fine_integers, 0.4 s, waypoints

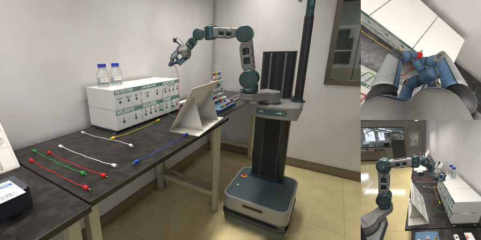R 306 -594 1172, 19 -66 -72, -97 0 -26, 0, tips 0 -26 160, 6 0 151, 0 -12 139, 23 0 98. Base. Camera 1612 322 1250, -80 -53 -29, -55 84 -2
30646,-59445,117206,17762,-19655,9562,0,0,-2556,16008,600,0,15069,0,-1225,13889,2328,0,9791,0,0,0

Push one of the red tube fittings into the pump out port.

30750,-59579,117431,17622,-19730,9503,0,0,357,14480,-906,0,13929,0,-567,14447,2325,0,9778,-95,0,13
